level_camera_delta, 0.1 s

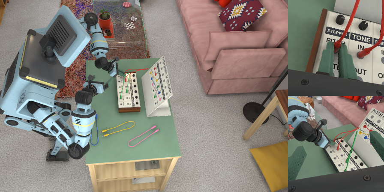R -140 1238 1017, 38 27 88, 91 -29 -30, 110. L -21 1529 1305, 76 65 10, 13 -1 -99, 10. Base. Camera 2350, 7 81 59, 100 -8 0

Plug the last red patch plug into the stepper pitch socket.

R501501500500500500500 L499512500500500503490 B500500500
